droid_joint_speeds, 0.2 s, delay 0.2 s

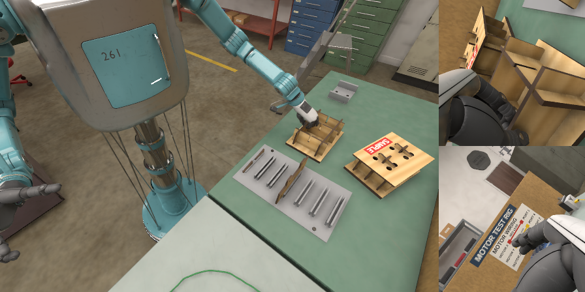R joints -35 24 13 122 22 6 102, 382 -329 1227, 76 63 16, 65 -76 -4, 96, tips 15 -12 123, 21 106 124, 4 106 125. L joints 1 41 -8 78 8 -43 16, 411 548 951, -6 42 -91, -99 -13 0, 2, tips 15 -38 124, 21 -54 126, 5 -55 125. Torso joints 553. Base. Camera 720 -162 1587, -53 40 -74, 62 78 -2

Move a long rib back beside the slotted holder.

[0.00, 0.00, 0.00, 0.00, 0.00, 0.00, 0.00, 0.00, 0.000, 0.000, 0.000, 0.000, 0.000, 0.000, 0.000, 0.000, 0.000, -0.05, 0.00, 0.04, 0.10, -0.09, -0.03, 0.05, 1.00, 0.000, 0.000, 0.000, 0.000, 0.000, 0.000, 0.000, 0.000, 0.000, 0.000, 0.000, 0.000, 0.00]
